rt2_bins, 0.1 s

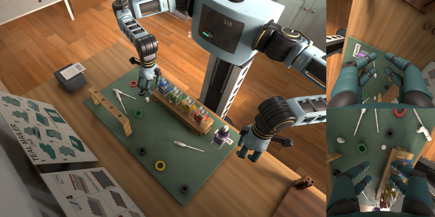R 410 -105 965, -1 1 -100, -97 -26 1, 44, tips 19 -31 131, 19 30 131, -19 30 131, -19 -30 131. L 408 365 1025, 0 0 -100, 91 42 0, 16, tips 19 17 131, 19 -16 131, -19 -16 131, -19 17 131. Base. Camera 793 360 1659, -40 -40 -83, -71 70 1

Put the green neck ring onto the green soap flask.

0 141 127 114 128 128 128 154 128 128 128 128 128 128 128 128 128 128 128 128 128 128 128 128 128 128 218 128 128 128 128 128 128 128 128 128 128 128 128 128 128 128
